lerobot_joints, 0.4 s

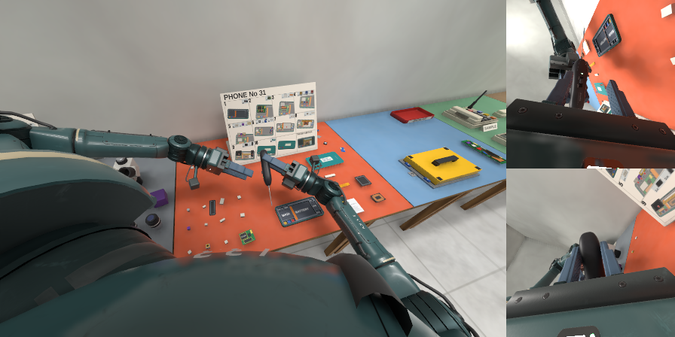R joints 36 2 -52 66 -45 46 -40, 463 184 172, 1 98 20, 46 17 -87, 32. L joints 51 84 -81 115 156 -31 -35, 395 222 149, 33 -85 -41, 30 51 -81, 56. Torso joints 381. Base. Head 28 47. Camera 98 38 549, 60 32 -73, 47 -88 0
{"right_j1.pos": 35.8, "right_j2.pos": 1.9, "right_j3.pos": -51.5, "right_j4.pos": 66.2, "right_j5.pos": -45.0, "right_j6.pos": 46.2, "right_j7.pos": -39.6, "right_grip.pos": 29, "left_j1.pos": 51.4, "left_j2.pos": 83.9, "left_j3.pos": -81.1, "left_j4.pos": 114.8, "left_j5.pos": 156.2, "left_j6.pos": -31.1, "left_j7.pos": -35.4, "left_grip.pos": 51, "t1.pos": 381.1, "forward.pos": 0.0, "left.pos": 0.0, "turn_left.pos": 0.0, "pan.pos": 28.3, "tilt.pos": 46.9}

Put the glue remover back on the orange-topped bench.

{"right_j1.pos": 34.1, "right_j2.pos": -0.6, "right_j3.pos": -48.8, "right_j4.pos": 63.0, "right_j5.pos": -42.0, "right_j6.pos": 49.9, "right_j7.pos": -42.5, "right_grip.pos": 24, "left_j1.pos": 12.9, "left_j2.pos": 56.3, "left_j3.pos": -28.0, "left_j4.pos": 110.7, "left_j5.pos": 132.8, "left_j6.pos": -50.1, "left_j7.pos": -24.4, "left_grip.pos": 51, "t1.pos": 380.5, "forward.pos": 0.0, "left.pos": -0.2, "turn_left.pos": 0.0, "pan.pos": 28.2, "tilt.pos": 46.9}
